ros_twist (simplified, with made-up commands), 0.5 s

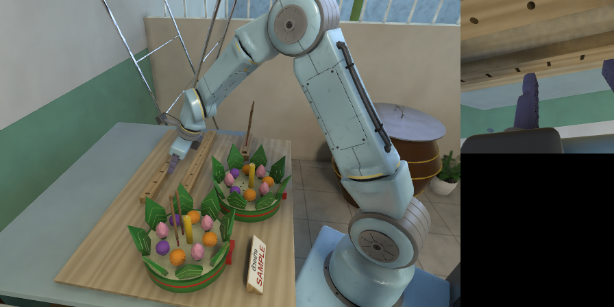R 616 -1 92, 35 18 -92, -42 91 1, 61. Base. Camera 121 448 547, 47 -68 -56, -82 -57 1

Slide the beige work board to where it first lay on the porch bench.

twist: {linear: {x: 0.034, y: 0.009, z: -0.058}, angular: {x: 0.01, y: -0.07, z: 0.02}}
gripper: {position: 0.061}
cmd_vel: {linear: {x: 0.000, y: 0.000}, angular: {z: 0.000}}
